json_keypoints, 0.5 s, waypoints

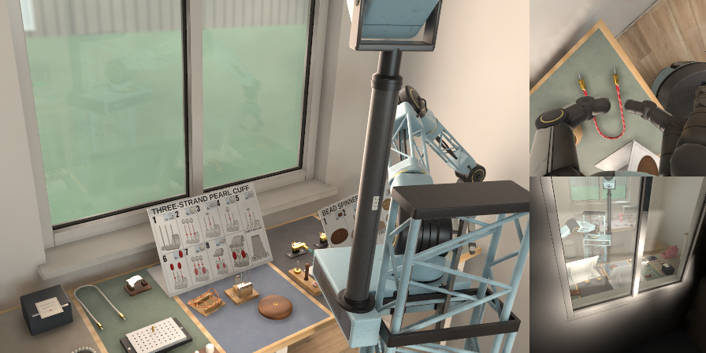R 583 -497 58, -1 2 -100, -95 31 2, 21, tips 0 -23 158, 30 125 157, 0 21 160, -30 123 159. Camera -957 645 1054, 89 -21 -40, -21 -98 4
{"arm": {"points": [584.6, -499.6, 177.5, 602.5, -503.4, 57.2, 563.7, -490.9, 57.9], "thumb": [0.0, -23.3, 157.6], "index": [30.3, 124.6, 156.9], "middle": [0.0, 20.7, 159.7], "ring": [-30.3, 122.6, 158.9]}}

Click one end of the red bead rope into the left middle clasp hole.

{"arm": {"points": [581.4, -516.3, 119.8, 600.5, -519.0, -0.4, 560.6, -510.6, 0.0], "thumb": [0.0, -23.4, 157.5], "index": [30.3, 124.8, 156.7], "middle": [0.0, 20.8, 159.6], "ring": [-30.3, 125.2, 157.1]}}
